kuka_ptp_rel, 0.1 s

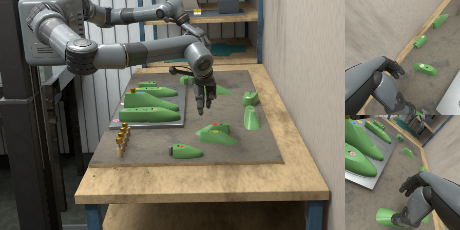R joints 45 63 -44 90 105 -66 -54, 593 -238 101, 0 1 -100, 21 98 1, 54, tips 17 12 124, 27 82 125, 6 82 124, -13 40 67. L joints 13 72 -13 118 65 -62 16, 561 319 170, 0 -1 -100, -94 35 0, 74, tips 17 -1 123, 28 -92 125, 6 -92 125, -13 -40 66. Torso joints 716. Base. Camera 610 -1866 634, -7 94 -32, 100 6 -4

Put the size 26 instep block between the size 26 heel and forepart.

R: PTP_REL {A1 1.03, A2 -1.49, A3 0.48, A4 -6.34, A5 1.08, A6 -1.97, A7 -4.03}
R: GRIP(54.0)
L: PTP_REL {A1 0.02, A2 -0.03, A3 -0.05, A4 -0.05, A5 -0.02, A6 0.02, A7 -0.02}
L: GRIP(74.7)
